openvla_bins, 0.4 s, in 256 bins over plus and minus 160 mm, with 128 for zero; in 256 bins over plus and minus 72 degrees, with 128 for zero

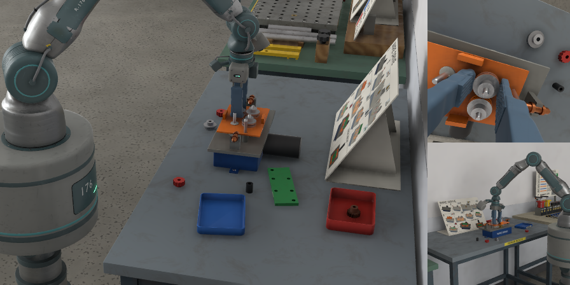R 73 -99 1989, -1 85 52, 21 -51 83, 37. Base. Camera 941, 2 -89 -46

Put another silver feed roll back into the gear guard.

128 128 128 128 128 128 138 128 128 128
